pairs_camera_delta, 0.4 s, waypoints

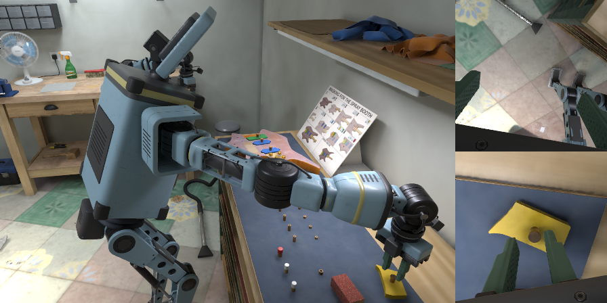R 420 301 812, 1 88 47, 47 41 -78, 29. L -200 -268 1649, 3 88 47, 49 40 -78, 110. Base. Camera 711, -2 -89 -46

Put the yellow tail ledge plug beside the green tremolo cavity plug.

R: position x=+3 y=+20 z=+7 rotation rx=+0.0 ry=-0.2 rz=-0.2 | L: position x=+0 y=+0 z=+0 | base forward=+0 left=+0 turn_left=+0.0
